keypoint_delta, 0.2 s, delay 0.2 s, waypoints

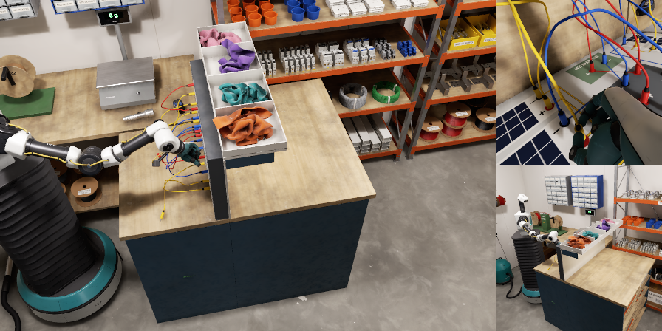R -242 1462 1358, 75 63 -21, -18 50 85, 2, tips 17 35 106, 18 58 108, 6 45 63, -10 44 56, -22 42 51. Base. Camera 1691, -2 73 68, 100 3 0

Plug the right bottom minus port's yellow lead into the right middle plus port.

R505494501493510502495506494t501515492i503485491m500501499r500500500l500501499 B501499500
